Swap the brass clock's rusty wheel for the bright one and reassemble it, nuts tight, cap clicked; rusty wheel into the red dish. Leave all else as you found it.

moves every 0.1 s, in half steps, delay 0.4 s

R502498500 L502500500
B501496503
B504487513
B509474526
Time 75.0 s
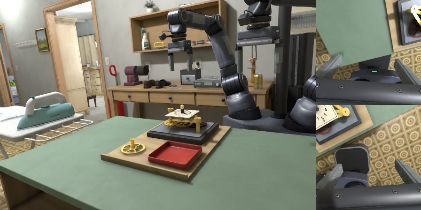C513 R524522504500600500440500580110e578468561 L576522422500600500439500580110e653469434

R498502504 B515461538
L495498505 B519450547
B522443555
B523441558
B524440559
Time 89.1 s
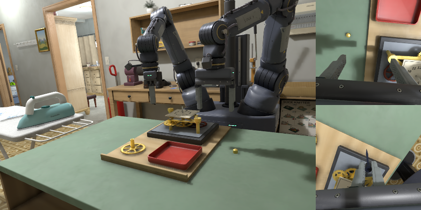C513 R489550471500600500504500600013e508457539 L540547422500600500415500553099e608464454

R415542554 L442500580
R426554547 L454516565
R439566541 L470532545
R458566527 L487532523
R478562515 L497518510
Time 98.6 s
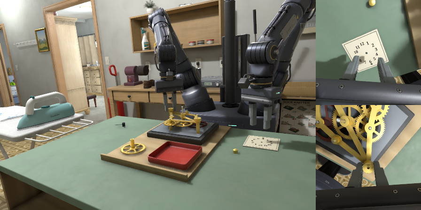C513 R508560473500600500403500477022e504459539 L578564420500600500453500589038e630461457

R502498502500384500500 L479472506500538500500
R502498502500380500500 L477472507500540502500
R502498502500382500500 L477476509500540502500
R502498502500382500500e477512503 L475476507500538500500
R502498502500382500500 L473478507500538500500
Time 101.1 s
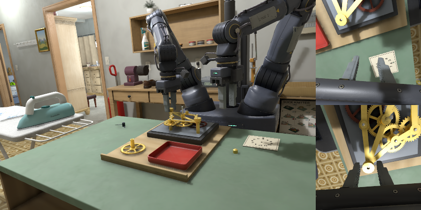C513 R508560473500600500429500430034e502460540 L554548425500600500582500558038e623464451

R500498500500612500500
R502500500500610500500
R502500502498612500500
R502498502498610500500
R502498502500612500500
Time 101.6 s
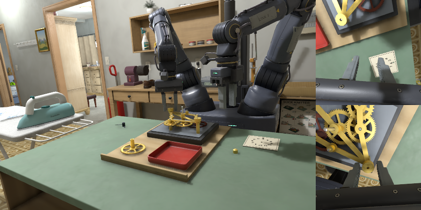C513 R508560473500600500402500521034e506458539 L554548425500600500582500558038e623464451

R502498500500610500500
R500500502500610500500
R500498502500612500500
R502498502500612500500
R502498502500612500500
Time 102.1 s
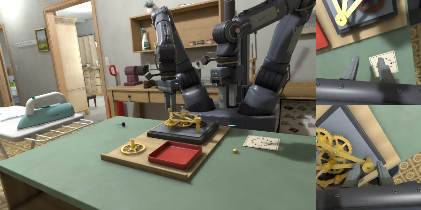C513 R508560473500600500463500593034e509457538 L554548425500600500582500558038e623464451

R502500502498610500500
R500500502500602500500
R502500502500566500500
R500498500500528500500
hold
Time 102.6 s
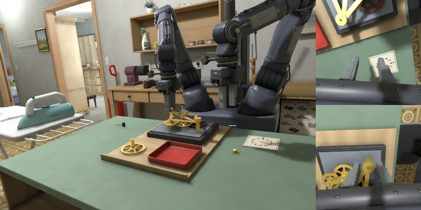C513 R508559473500600500557500582034e513456537 L554548425500600500582500558038e623464451

R500498502500500500466
R502500502
hold
hold
hold
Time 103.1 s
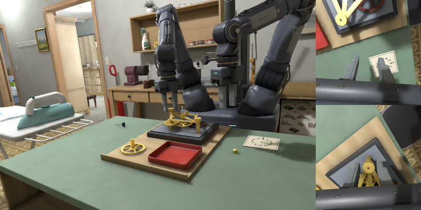C513 R508560473500600500589500545034e515456536 L554548425500600500582500558038e623464451

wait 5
L502500502
hold
L502500502
hold
hold
R502498502498456500500
R502498502498412500500
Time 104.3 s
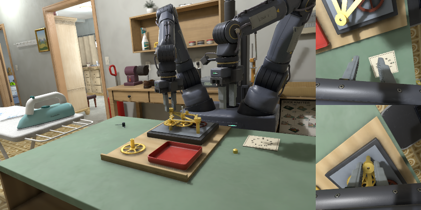C513 R508560473500600500589500545022e515456536 L554548425500600500582500558038e623464451

R502498502500392500500
R502498502500388502500
R502498502500388500500
R502498502500388500500
R502498502500388500500
R502498502500388500500
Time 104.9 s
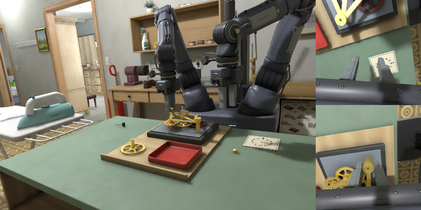C513 R508560473500600500550500587022e513456537 L554548425500600500582500558038e623464451

R502498502500388500500
R502498502500386500500
R502498502500390500500
R502498502500392500500
R502498502500388500500e480508502
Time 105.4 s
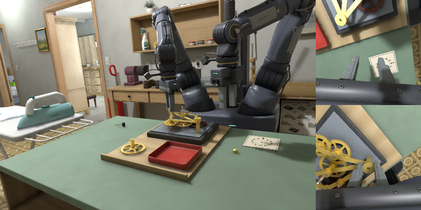C513 R508560473500600500455500589022e510457538 L554548425500600500582500558038e623464451

R502498502500388500500
R500498502500388500500
R500498502500388500500
R500498502500390500500
R500498502500390500500
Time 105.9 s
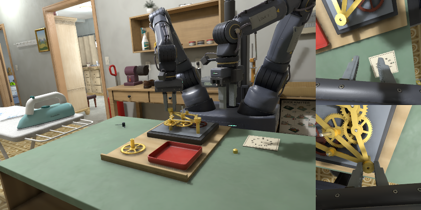C513 R508560473500600500401500513022e506458539 L554548425500600500582500558038e623464451

R500498502500390500500
R500498502500388500500
R500498502500390500500
R500498502500390500500
R500498502500388500500
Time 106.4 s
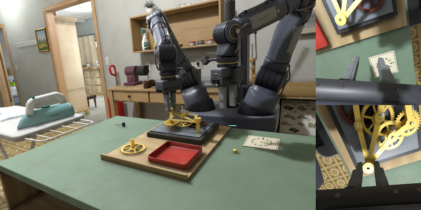C513 R508560473500600500427500431022e502460539 L554548425500600500582500558038e623464451

R500498502500390500500
R500498502500390500500
R500498502500390500500
R500498502500388500500
R500498502500396500512
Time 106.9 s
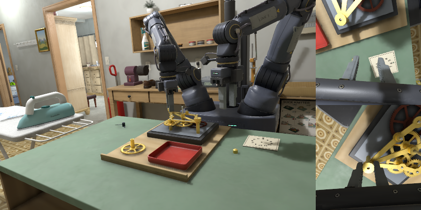C513 R508560473500600500527500404022e499462540 L554548425500600500582500558038e623464451

R500498502500430500500
hold
R500498502500496500500
R502498500
hold
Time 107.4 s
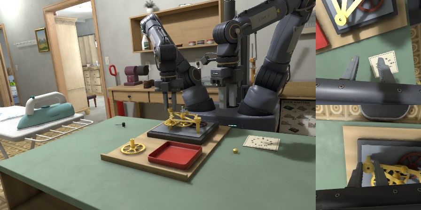C513 R508559473500600500591500458022e495464541 L554548425500600500582500558038e623464451

R504498502500508500500
R502500502500544500500
R502500502500584500500
R500498500500606500500
R502498500500610500500
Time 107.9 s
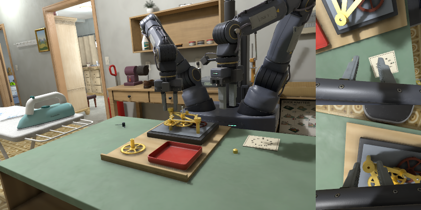C513 R508559473500600500595500469034e494464541 L554548425500600500582500558038e623464451

R502498502500612500500
R502500502500610502500
R502498502500610502500
R502498500500610500500
R500498502500612500500
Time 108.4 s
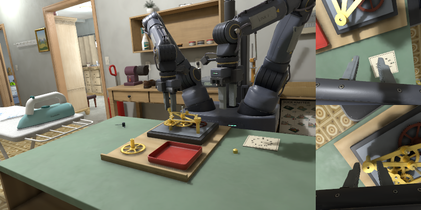C513 R508559473500600500546500411034e497462540 L554548425500600500582500558038e623464451

R500500502500610500500
R502500502500612500500
R502498502500612500500
R502498502500612500500
R500498500500610500500
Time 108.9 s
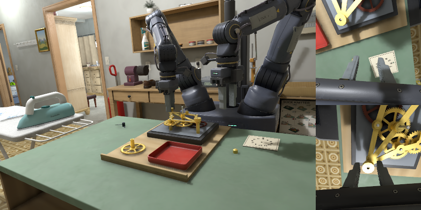C513 R508559473500600500461500408034e501460540 L554548425500600500582500558038e623464451

R502500500500610500500
R502500500500612500500
R502500502500612500500
R500498502500612500500
R500498502500610500500
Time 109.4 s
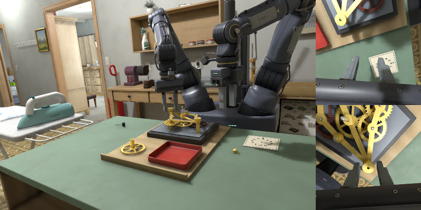C513 R508559473500600500400500491034e505459539 L554548425500600500582500558038e623464451

R502498502500610500500
R502498502500610500500
R500498502500614500500
R500500502500610500500
R502500502500604502500
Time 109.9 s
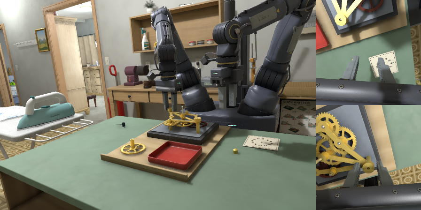C513 R508559473500600500437500578034e508458538 L554548425500600500582500558038e623464451

R502498502500568502500
R502498500
hold
R502500502500500500466
hold
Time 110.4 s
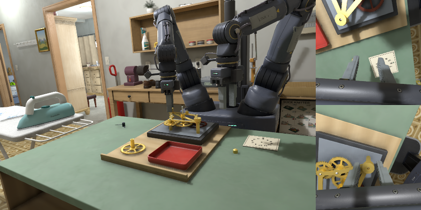C513 R508559473500600500526500597034e512456537 L554548425500600500582500558038e623464451

hold
hold
hold
hold
R502498502500492500500
R502498502500456500500
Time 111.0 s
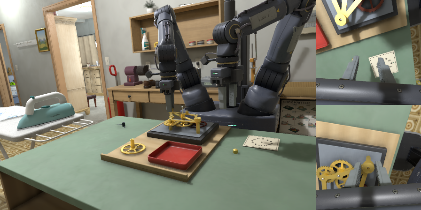C513 R508559473500600500531500595023e512456537 L554548425500600500582500558038e623464451

R502498502500416500500e481506504
R502498502500394500500
R502498502500390500500
R502498502500390500500
R502498502500390500500
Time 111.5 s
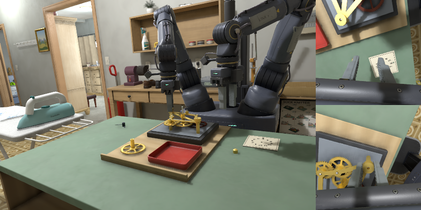C513 R508559473500600500512500599022e512456537 L554548425500600500582500558038e623464451

R502498502500388500500
R502498502500388500500
R502498502500390500500
R502498502500386500500
R502498502500388500500
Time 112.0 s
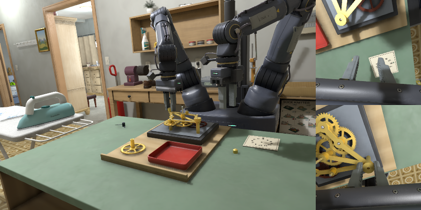C513 R508559473500600500424500565022e507458539 L554548425500600500582500558038e623464451

R500498502500390500500
R500498502500388500500
R500498502500388500500
R500498502500388502500
R500498502500390502500
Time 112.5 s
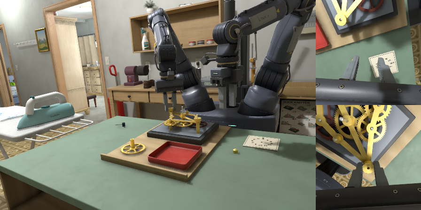C513 R508559473500600500401500483022e504459539 L554548425500600500582500558038e623464451

R500498502500388502500
R500498502500388502500
R500498502500390502500
R500498502500388500500
R500498502500390500500
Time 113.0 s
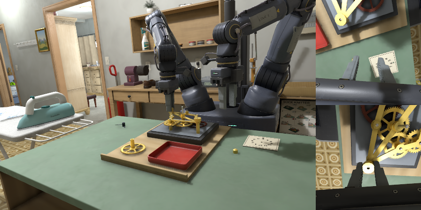C513 R508559473500600500469500405022e501461540 L554548425500600500582500558038e623464451

R500498502500388502500
R500498502500388500500
R500498502500394500500
R500498502500432500500
R500498502500472500500
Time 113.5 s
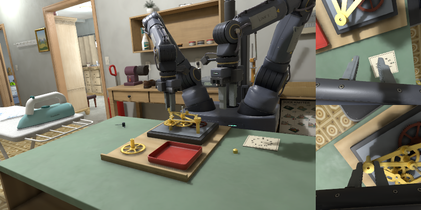C513 R508559473500600500561500421022e497462540 L554548425500600500582500558038e623464451

hold
hold
R500498502500502500512
hold
hold
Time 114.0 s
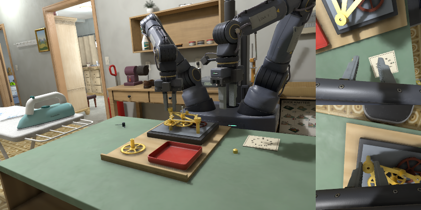C513 R508559473500600500595500470022e494464541 L554548425500600500582500558038e623464451

hold
R502498500
hold
R502498502500506500500
R502500502500544500500
R502500502500584500500
R502498500500608500500
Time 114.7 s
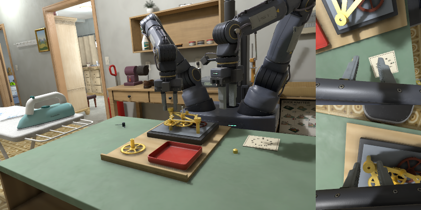C513 R508559473500600500595500469034e494464541 L554548425500600500582500558038e623464451

R502498500500610500500
R502498502500612502500
R502500502500612502500
R502498502500612500500
R500498502498610500500
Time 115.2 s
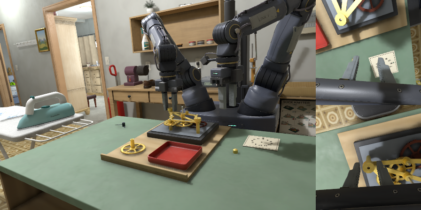C513 R508559473500600500577500436034e497463540 L554548425500600500582500558038e623464451

R500498500500612500500
R502500502500610500500
R502500502500612500500
R502498502500612500500
R502498500500610500500
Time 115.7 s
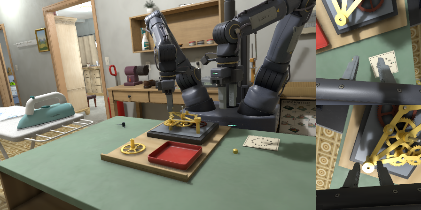C513 R508559473500600500479500402034e501461540 L554548425500600500582500558038e623464451

R500498500500610500500
R500500502500612500500
R500500502500610500500
R502498502500612500500
R502498502500610500500
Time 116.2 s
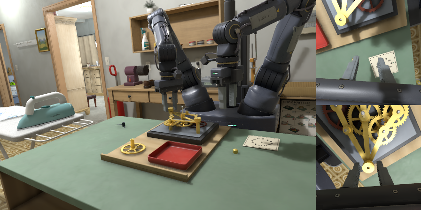C513 R508559473500600500407500462034e504459539 L554548425500600500582500558038e623464451

R502498502500610500500
R502500502500610500500
R502498500498610500500
R502498500498612500500
R502498502500612500500
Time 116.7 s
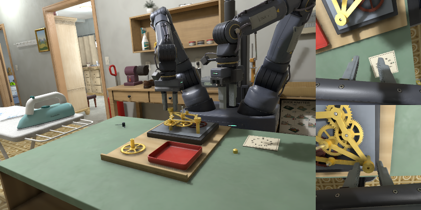C513 R508559473500600500418500557034e508458538 L554548425500600500582500558038e623464451

R500500502500612500500e507498495
R500500502500610500500
R502500502500612500500
R502498502500610500500
R502498500500602500500
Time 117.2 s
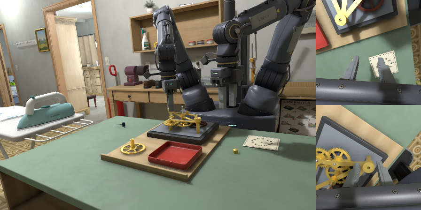C513 R508559473500600500492500600034e511457538 L554548425500600500582500558038e623464451

R500498500500568500500
R502500502500528500500
hold
R500498502500500500466
hold
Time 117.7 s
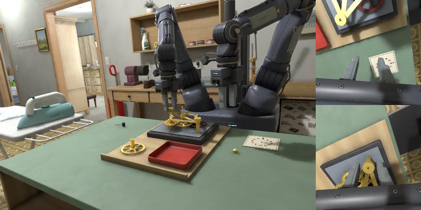C513 R508559473500600500583500556034e514456537 L554548425500600500582500558038e623464451

hold
R502500502
hold
hold
R500500502498492502500
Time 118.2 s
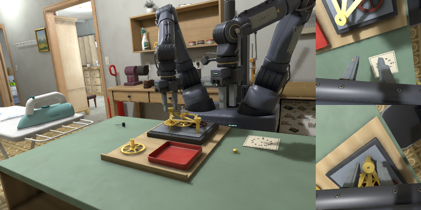C513 R508559473500600500589500545034e514456537 L554548425500600500582500558038e623464451

R500500502498454502500
R500498502500414500500
R500498502500392500500
R500498502500388500500
R500498502500386500500
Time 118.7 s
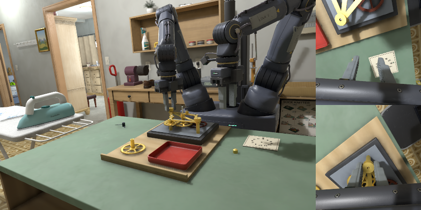C513 R508559473500600500588500547022e514456537 L554548425500600500582500558038e623464451

R500498502500386500500
R500498502500386500500
R500498502500384500500
R500498502500386500500
R500498502500386500500
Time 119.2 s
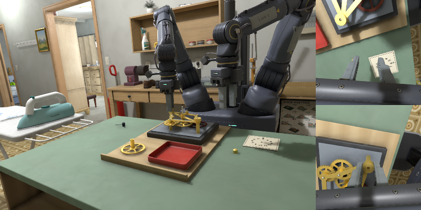C513 R508559473500600500521500598022e511456538 L554548425500600500582500558038e623464451

R500498500500384500500
R500498500500386500500
R500498500500386500500
R500498500500388500500
R502498500500384500500
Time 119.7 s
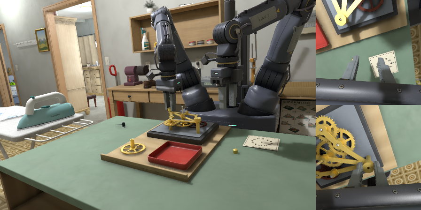C513 R508559473500600500428500570022e508458538 L554548425500600500582500558038e623464451

R502498500500386500500
R502498502500388500500
R502498502498386500500
R502498502500386500500
R502498502500386500500
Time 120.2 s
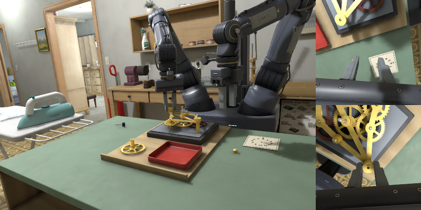C513 R508559473500600500403500476022e504459539 L554548425500600500582500558038e623464451

R502498502500388500500
R502498502500388500500
R502498502500386500500
R500498500500392500500
R500498500500430500500
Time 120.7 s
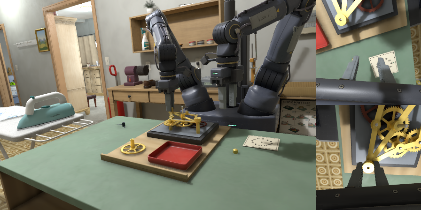C513 R508559473500600500468500405022e501460540 L554548425500600500582500558038e623464451

R502494502500470500500
R502494502
hold
hold
R502492502 L481498506
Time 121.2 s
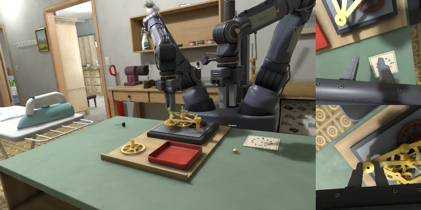C513 R508559473500600500553500415022e498462540 L554548425500600500582500558038e623464451

R502484502 L460496511
R500470500 L436496516
R500462500500504500500 L423498519
R492462501500516500500 L417506522
R479468504500528500500 L421514521
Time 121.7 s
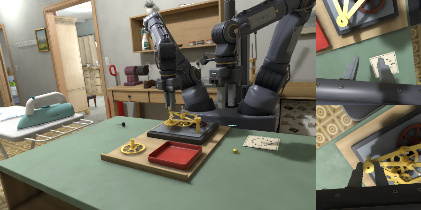C513 R508557473500600500555500416022e498462541 L551548426500600500582500558038e623464451

R459484503500536500500 L444528513
R445498503500538500500 L467534508
R441510503500536500500 L489524505
R441516505500536500500
R441522505500538502500
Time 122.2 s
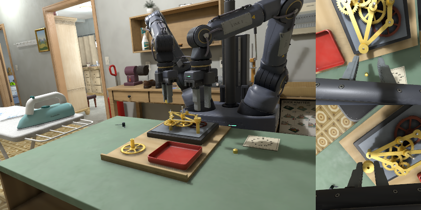C513 R505549473500600500543500410022e500460545 L532550430501600500582499558038e607469447

R441524505500538502500 L502498500
R441526503500538502500
R443528503500536500500e475516489
R447532504500536500500
R447534504498538500500
